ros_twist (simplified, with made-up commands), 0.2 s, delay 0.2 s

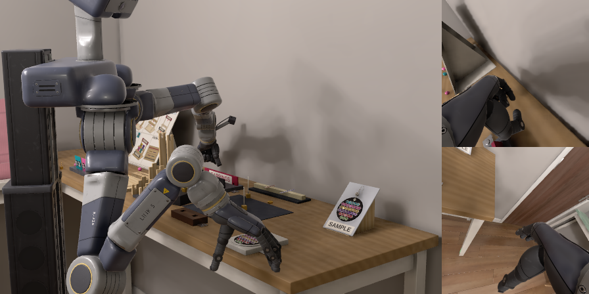R 351 -354 79, -1 1 -100, 100 0 -1, 96, tips 15 -12 123, 21 106 124, 4 106 125, -13 107 122, -28 104 102. L 410 776 37, 28 6 -96, 20 -98 0, 10, tips 17 -29 106, 18 -65 107, 6 -44 74, -10 -40 66, -22 -39 60. Base. Camera 189 -1506 528, 10 98 -18, 99 -11 -2

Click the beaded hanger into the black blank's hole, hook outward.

right_twist: {linear: {x: -0.006, y: 0.023, z: 0.010}, angular: {x: -0.02, y: -0.01, z: 0.00}}
right_gripper: {position: 0.096}
right_thumb: {thumb_x: 0.000, thumb_y: 0.000, thumb_z: 0.000}
right_index: {index_x: 0.000, index_y: 0.000, index_z: 0.000}
right_middle: {middle_x: 0.000, middle_y: 0.000, middle_z: 0.000}
right_ring: {ring_x: 0.000, ring_y: 0.000, ring_z: 0.000}
right_little: {little_x: 0.000, little_y: 0.000, little_z: 0.000}
left_twist: {linear: {x: -0.005, y: 0.021, z: -0.017}, angular: {x: -0.01, y: -0.01, z: 0.00}}
left_gripper: {position: 0.010}
left_thumb: {thumb_x: 0.000, thumb_y: 0.000, thumb_z: 0.000}
left_index: {index_x: 0.000, index_y: 0.000, index_z: 0.000}
left_middle: {middle_x: 0.000, middle_y: 0.000, middle_z: 0.000}
left_ring: {ring_x: 0.000, ring_y: 0.000, ring_z: 0.000}
left_little: {little_x: 0.000, little_y: 0.000, little_z: 0.000}
cmd_vel: {linear: {x: -0.062, y: 0.104}, angular: {z: 0.00}}
